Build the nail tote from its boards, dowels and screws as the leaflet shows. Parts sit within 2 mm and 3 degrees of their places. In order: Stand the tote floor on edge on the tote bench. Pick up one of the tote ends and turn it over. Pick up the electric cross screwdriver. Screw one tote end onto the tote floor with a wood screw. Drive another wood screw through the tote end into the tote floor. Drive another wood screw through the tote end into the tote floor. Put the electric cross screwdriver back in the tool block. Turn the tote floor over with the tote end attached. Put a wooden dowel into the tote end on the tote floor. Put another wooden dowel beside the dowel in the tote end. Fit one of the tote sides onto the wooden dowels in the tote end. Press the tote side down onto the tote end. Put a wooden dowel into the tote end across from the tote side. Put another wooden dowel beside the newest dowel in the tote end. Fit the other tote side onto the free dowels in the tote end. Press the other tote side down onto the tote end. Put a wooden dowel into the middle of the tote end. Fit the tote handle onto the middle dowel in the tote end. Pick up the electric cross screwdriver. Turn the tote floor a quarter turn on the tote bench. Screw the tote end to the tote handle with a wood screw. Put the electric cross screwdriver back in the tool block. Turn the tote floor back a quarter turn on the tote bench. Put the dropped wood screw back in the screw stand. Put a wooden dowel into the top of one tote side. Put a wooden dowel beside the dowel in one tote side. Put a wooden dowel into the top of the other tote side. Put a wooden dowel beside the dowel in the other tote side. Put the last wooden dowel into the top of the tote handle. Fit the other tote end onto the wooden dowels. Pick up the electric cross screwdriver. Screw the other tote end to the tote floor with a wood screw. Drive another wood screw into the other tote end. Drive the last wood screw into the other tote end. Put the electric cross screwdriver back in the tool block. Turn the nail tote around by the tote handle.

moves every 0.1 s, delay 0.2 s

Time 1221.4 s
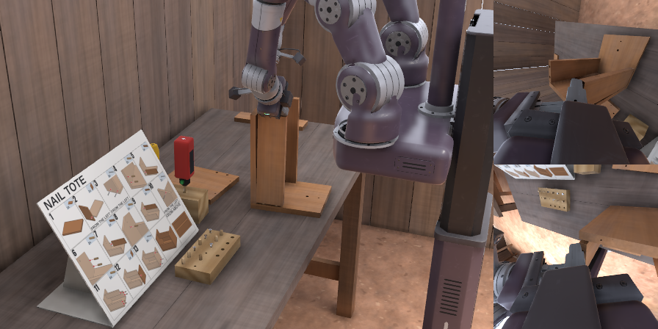C525 R507657661494586449510551585000e546551676 L520657661528564572477577440000e516554607

R502514501 L502515501
R504515500 L504514501
R503514501 L503514501
R500514502 L500514502
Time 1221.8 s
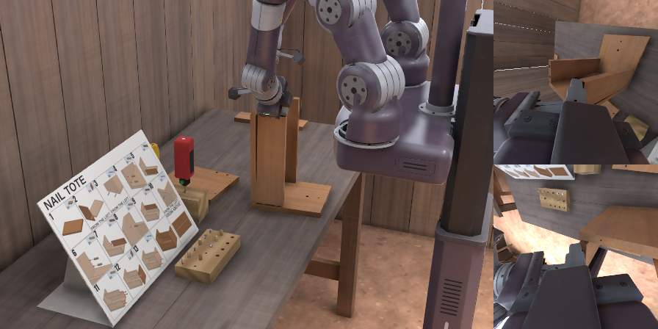C525 R507657661494586449510551585000e547551676 L520657661528564572477577441000e517554607

R497514502 L497514503
R495514503 L496514503
R497514503
R500514502 L500515502
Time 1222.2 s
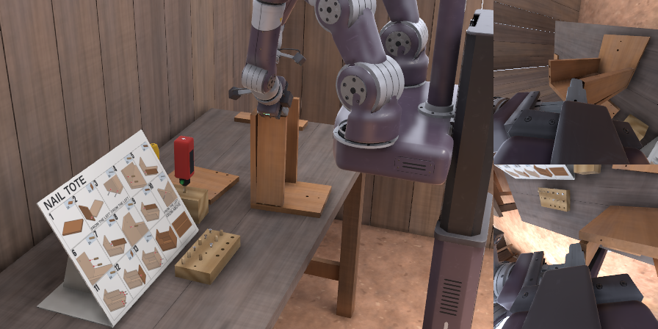C525 R507657661494586449510551585000e546551676 L520657661528564572477577440000e516554607

R502514501 L502515501
R504514500 L504514501
R503514501 L503514501
R500514502 L500514502
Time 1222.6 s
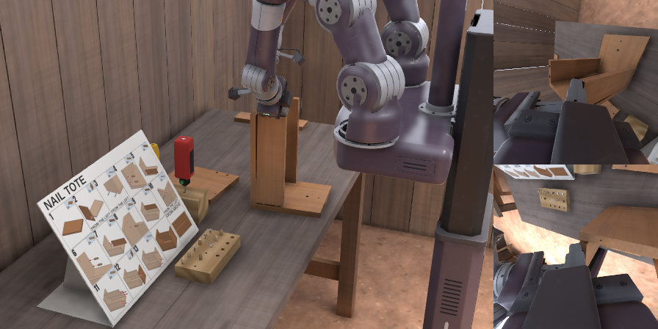C525 R507657661494586449510551585000e547551676 L520657661528564572477577441000e517554607

R497514502 L497514503
R495514503 L496514503
R497514503
R500514502 L500515502
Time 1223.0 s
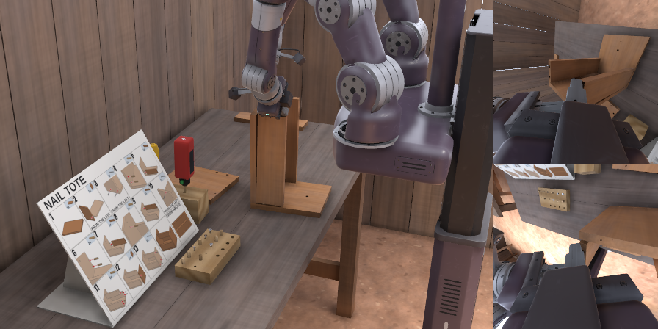C525 R507657661494586449510551585000e546551676 L520657661528564572477577440000e516554607

R502514501 L502515501
R504515500 L504514501
R503514501 L503514501
R500514502 L500514502
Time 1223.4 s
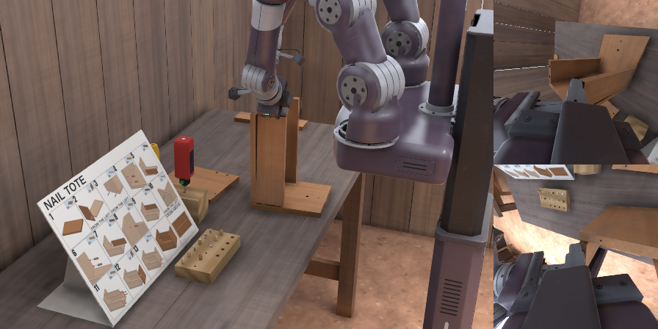C525 R507657661494586449510551585000e547551676 L520657661528564572477577441000e517554607

R497514502 L497514503
R496514503 L496514503
hold
R500514502 L500515502
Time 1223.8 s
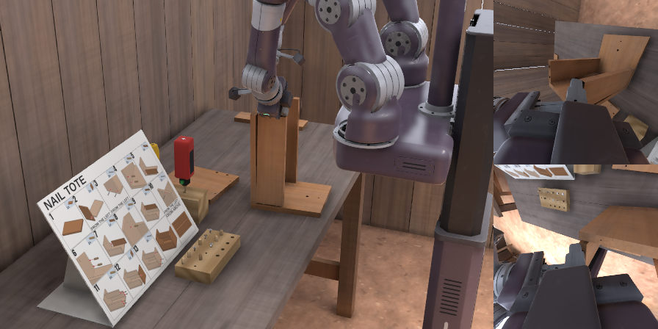C525 R507657661494586449510551585000e546551676 L520657661528564572477577440000e516554607

R502514501 L502515501
R504514500 L504515501
R503515501 L503514501
R500514502 L500514502
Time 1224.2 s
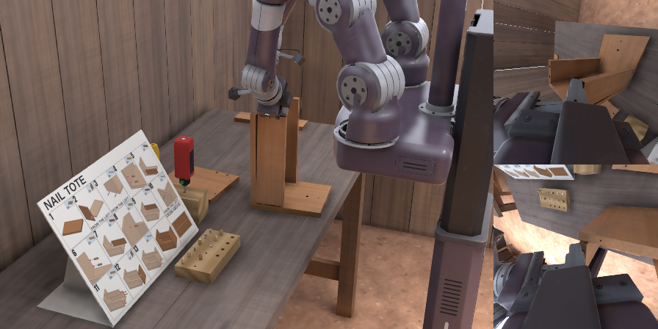C525 R507657661494586449510551585000e547551676 L520657661528563572477577441000e517554607

R497514502 L497514503
R495514503 L496514503
R497514503
R500514502 L500514502
